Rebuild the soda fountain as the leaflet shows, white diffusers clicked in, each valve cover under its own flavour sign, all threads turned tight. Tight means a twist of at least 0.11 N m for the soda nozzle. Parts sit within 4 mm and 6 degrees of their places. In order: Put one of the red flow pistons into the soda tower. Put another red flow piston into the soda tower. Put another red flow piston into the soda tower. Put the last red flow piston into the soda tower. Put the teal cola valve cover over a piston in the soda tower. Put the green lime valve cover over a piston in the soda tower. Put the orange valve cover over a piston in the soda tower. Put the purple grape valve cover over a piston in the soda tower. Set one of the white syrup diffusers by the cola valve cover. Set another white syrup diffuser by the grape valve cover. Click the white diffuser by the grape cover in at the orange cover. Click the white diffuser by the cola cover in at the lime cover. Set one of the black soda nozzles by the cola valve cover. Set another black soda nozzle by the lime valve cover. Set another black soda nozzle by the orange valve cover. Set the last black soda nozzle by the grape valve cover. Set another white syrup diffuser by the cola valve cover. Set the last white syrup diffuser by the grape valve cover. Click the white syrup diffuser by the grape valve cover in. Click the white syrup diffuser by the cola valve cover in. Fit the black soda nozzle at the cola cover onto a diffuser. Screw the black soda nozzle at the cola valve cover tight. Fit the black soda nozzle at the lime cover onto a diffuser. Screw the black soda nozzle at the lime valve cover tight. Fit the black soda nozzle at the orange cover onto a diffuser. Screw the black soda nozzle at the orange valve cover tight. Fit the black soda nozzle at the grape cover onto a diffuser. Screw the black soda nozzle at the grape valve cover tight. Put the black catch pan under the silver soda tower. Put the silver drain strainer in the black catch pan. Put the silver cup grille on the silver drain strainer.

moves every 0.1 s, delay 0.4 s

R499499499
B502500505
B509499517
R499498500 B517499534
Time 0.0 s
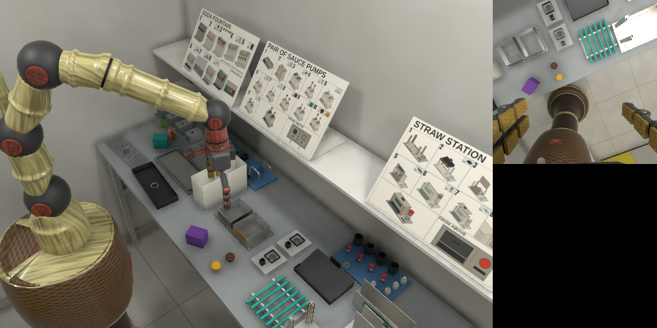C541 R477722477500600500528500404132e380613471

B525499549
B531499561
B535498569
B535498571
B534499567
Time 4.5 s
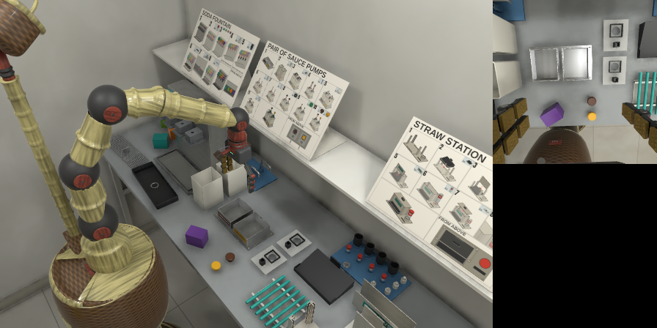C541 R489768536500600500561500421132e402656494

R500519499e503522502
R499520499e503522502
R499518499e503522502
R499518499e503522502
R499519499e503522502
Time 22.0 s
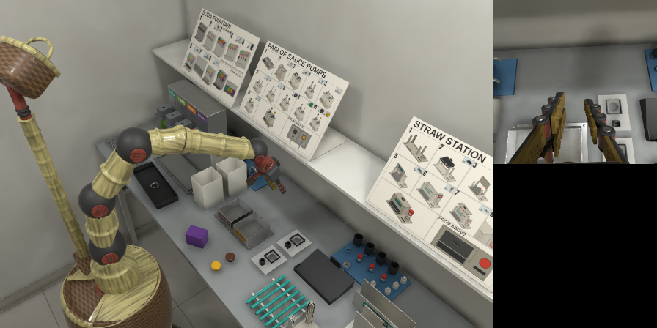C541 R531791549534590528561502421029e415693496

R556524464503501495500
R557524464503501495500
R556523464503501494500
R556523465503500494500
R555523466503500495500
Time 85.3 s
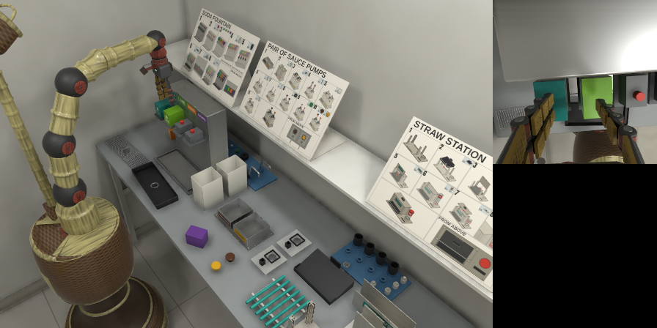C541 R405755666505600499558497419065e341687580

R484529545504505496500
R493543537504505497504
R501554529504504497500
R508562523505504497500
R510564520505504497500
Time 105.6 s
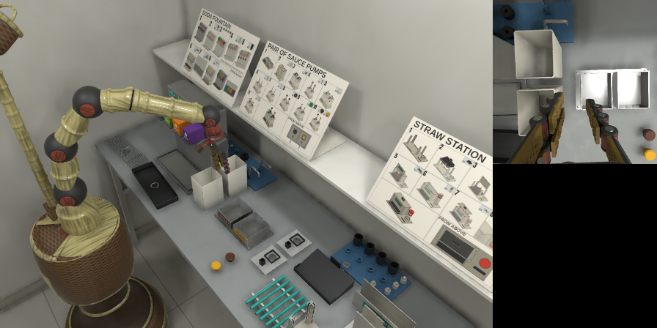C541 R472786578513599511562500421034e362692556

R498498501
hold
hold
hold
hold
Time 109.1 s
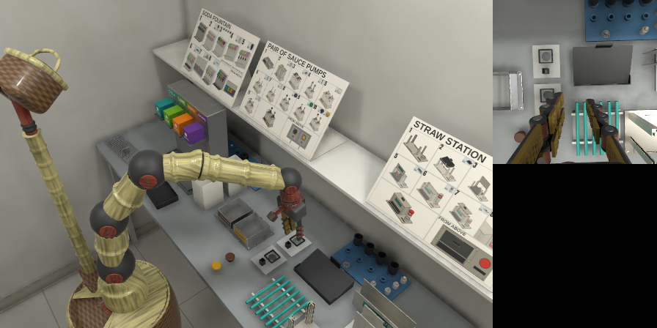C541 R537786491514599510562500421034e427692469

hold
hold
R516508496502507497500
R534518492504515494500
R550528489505521491500
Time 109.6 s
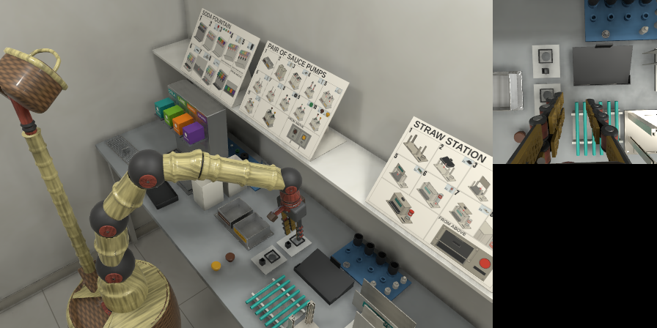C541 R538786491514599510562500421034e428692469

R558530488505524489500
R560532487505525488500
R560531487504526486500
R559530488502526486500
R559531489501526486500
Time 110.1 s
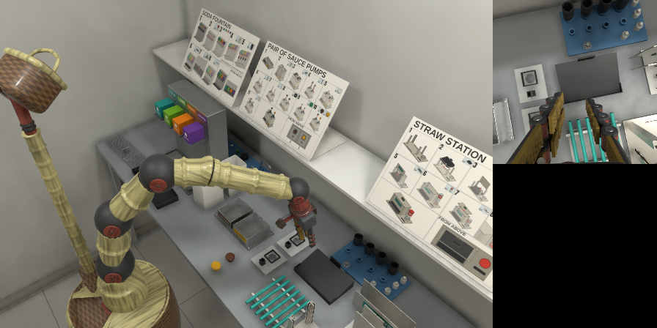C541 R553794488524596511543500410034e435695469

R560531489500525485500
R560532488498525485500
R557529487497524486500
R551526486497522487500
R536518488498517490500
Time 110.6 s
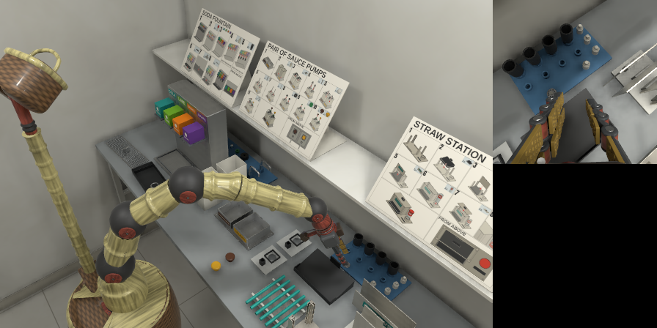C541 R584811481547589500500500400034e453708470

R522511490498511493500
R509502494
hold
hold
R498498501500500499500
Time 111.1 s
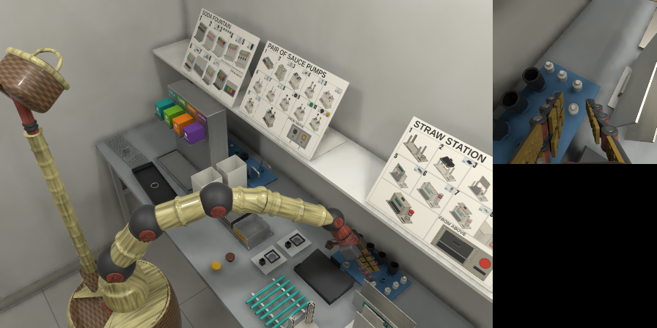C541 R609825475558578477464500407034e471730476

R499499501
hold
hold
hold
R498497500
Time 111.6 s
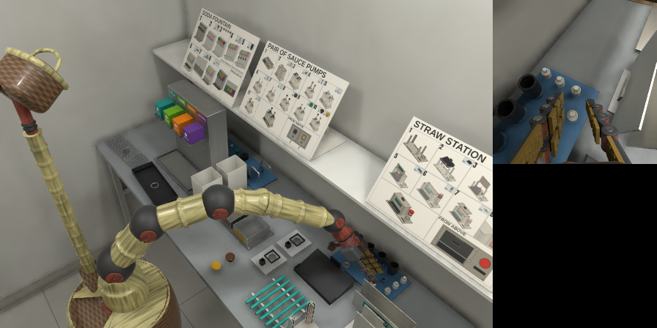C541 R611825474559577475462500408034e473733476

R497496500
hold
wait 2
R501507502
R502516504501501500500
R501522503
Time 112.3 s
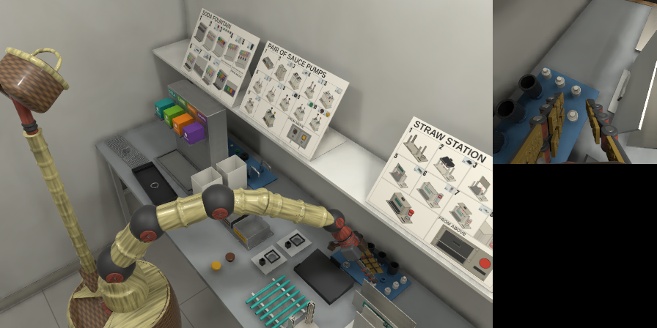C541 R610825474559577475462500408034e473732476

R500520502
R498516500
R498512501500500499482
R498507500
R498504500
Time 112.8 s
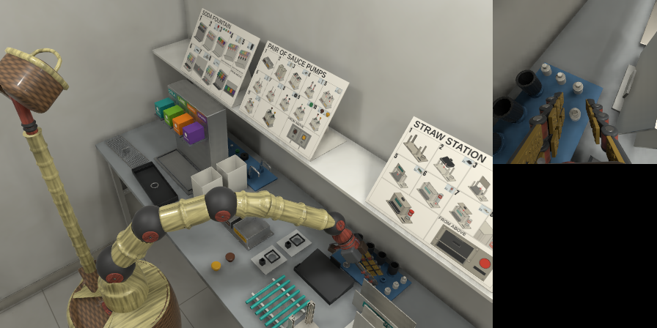C541 R612831475559577475461501408034e475736477

hold
hold
hold
hold
hold
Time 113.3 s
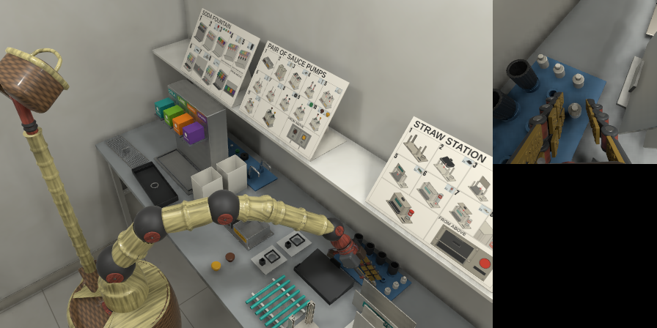C541 R612837475559577475461501408034e476739477

hold
R494485504500499500496
R488472509500498500500
R476464518500496500500
R464468527500495500500
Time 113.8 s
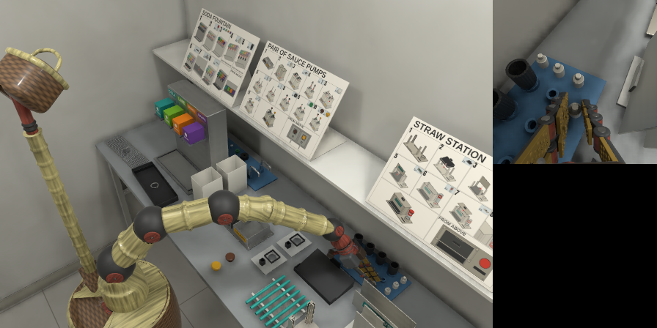C541 R612838475559577475461501408020e476740477

R456470534500494500500
R452470538500493501500
R449471539500493501500
R448472540500493501500
R448472540500493501500
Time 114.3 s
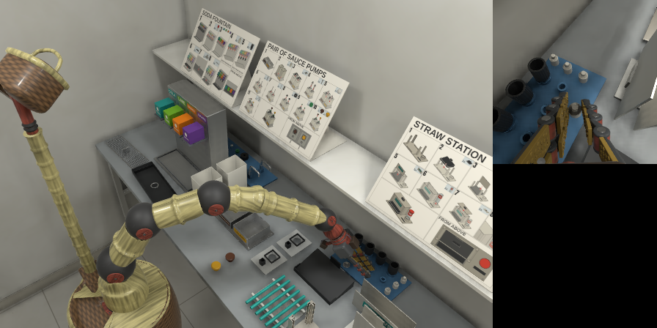C541 R603827481561576478466501406020e467728479

R448472541500494501500
R448474541500494501500
R448474541500494501500
R448474541500493501500
R448474540500493501500
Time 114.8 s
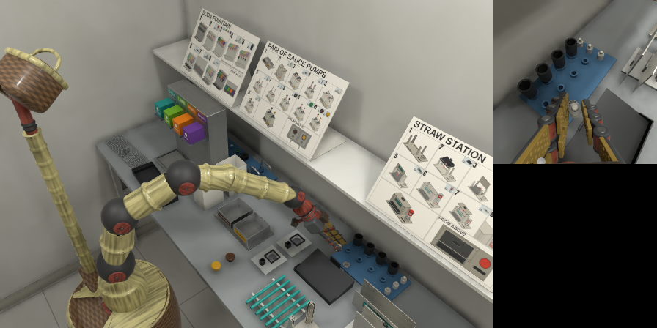C541 R578812501564576486478501403020e446711483

R448474541500493501500
R448474541500494501500
R448475541500494501500
R449475541500493501500
R449474541500493501500
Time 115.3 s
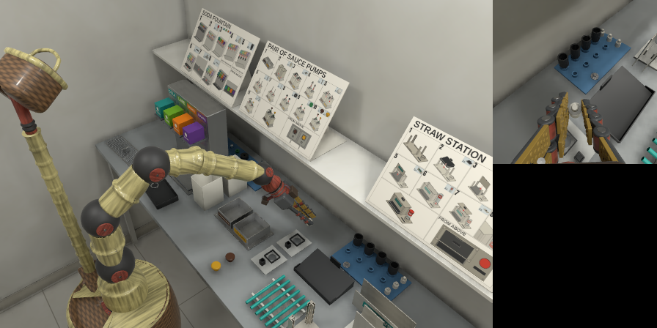C541 R552800522565576493489500401020e424700484

R449474541500493501500
R448475541500494501500
R448476541500494501500
R449475541501493500500
R450475541501493500500
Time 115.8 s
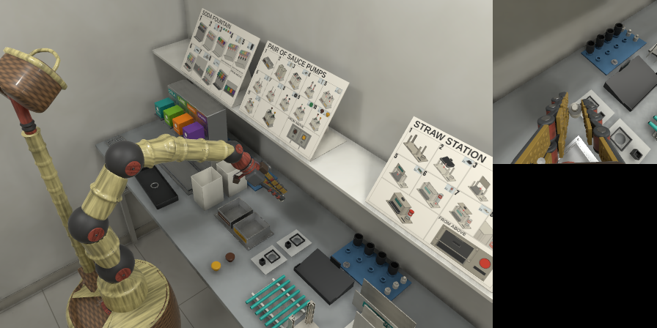C541 R526787543565576500500500400020e407694482

R449475541500493501500
R449476542500493501500
R449476542500493501500
R449476541500493501500
R449476542500493500500
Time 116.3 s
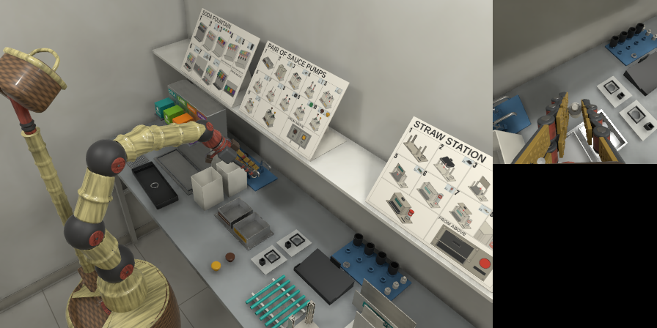C541 R499775565565575507512500401020e396690479

R449476542501494500500
R449478542500494501500
R450479541500493501500
R452480542500493500500
R452481542501494500500
